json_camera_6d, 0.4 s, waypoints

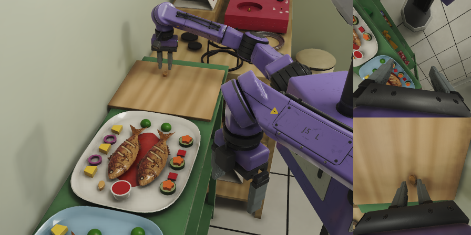R -45 -204 1562, 0 80 61, -99 -7 9, 27. L 114 136 774, 0 80 60, 56 50 -66, 94. Base. Camera 844, 0 -79 -61
{"right": {"position": [-0.045, -0.204, 1.562], "rotation": [-0.113, 0.602, -0.791, -0.994, -0.068, 0.090], "gripper": 0.027}, "left": {"position": [0.114, 0.136, 0.774], "rotation": [0.831, -0.337, 0.443, 0.557, 0.500, -0.663], "gripper": 0.094}, "base": [0.000, 0.000, 0.000]}

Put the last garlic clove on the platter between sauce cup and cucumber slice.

{"right": {"position": [-0.046, -0.179, 1.580], "rotation": [-0.104, 0.602, -0.791, -0.995, -0.063, 0.083], "gripper": 0.027}, "left": {"position": [0.114, 0.136, 0.774], "rotation": [0.831, -0.337, 0.443, 0.557, 0.500, -0.663], "gripper": 0.094}, "base": [0.000, 0.000, 0.000]}
